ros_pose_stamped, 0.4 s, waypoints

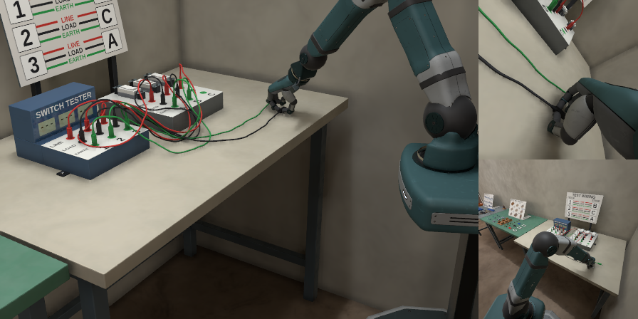R 455 -415 -4, -8 -17 -98, 83 -55 3, 1, tips 18 34 105, 19 58 107, 7 43 71. Base. Camera 374 1338 667, 11 -90 -43, -99 -12 -1
pose: {position: {x: 0.4550, y: -0.4153, z: -0.0042}, orientation: {x: 0.879, y: 0.469, z: -0.075, w: 0.055}}
gripper: {position: 0.0014}
thumb: {thumb_x: 0.0180, thumb_y: 0.0341, thumb_z: 0.1050}
index: {index_x: 0.0185, index_y: 0.0576, index_z: 0.1066}
middle: {middle_x: 0.0067, middle_y: 0.0435, middle_z: 0.0706}
base: {forward: 0.0000, left: 0.0000, turn_left: 0.000}

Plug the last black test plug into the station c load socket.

pose: {position: {x: 0.4669, y: -0.4018, z: 0.0244}, orientation: {x: 0.877, y: 0.473, z: -0.064, w: 0.056}}
gripper: {position: 0.0000}
thumb: {thumb_x: 0.0190, thumb_y: 0.0492, thumb_z: 0.0982}
index: {index_x: 0.0215, index_y: 0.0415, index_z: 0.0980}
middle: {middle_x: 0.0067, middle_y: 0.0435, middle_z: 0.0666}
